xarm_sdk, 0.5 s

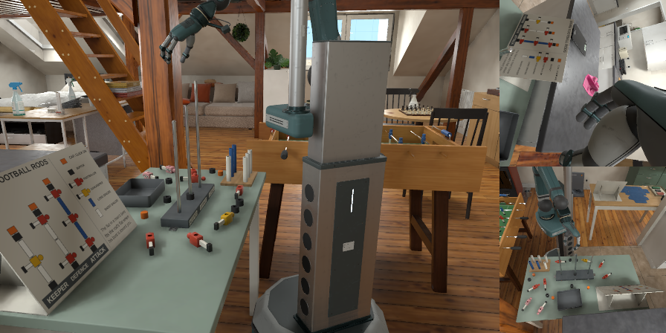R 136 519 499, 45 23 -87, -45 89 0, 44, tips 15 17 124, 21 76 125, 4 76 125. Base. Camera -1126 755 504, 89 -35 -28, -37 -93 0
arm.set_servo_cartesian([135.6, 518.6, 499.0, 179.9, 30.1, -153.4])
arm.set_gripper_position(387)
arm.move_thumb(15.3, 17.4, 124.5)
arm.move_index(20.9, 76.3, 125.3)
arm.move_middle(3.6, 75.9, 125.0)
base.move(0.0, 0.0, 0.0)

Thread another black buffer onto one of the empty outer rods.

arm.set_servo_cartesian([140.4, 542.2, 441.1, 179.9, 30.0, -153.3])
arm.set_gripper_position(388)
arm.move_thumb(15.3, 17.6, 124.5)
arm.move_index(20.9, 76.4, 125.3)
arm.move_middle(3.7, 75.9, 125.0)
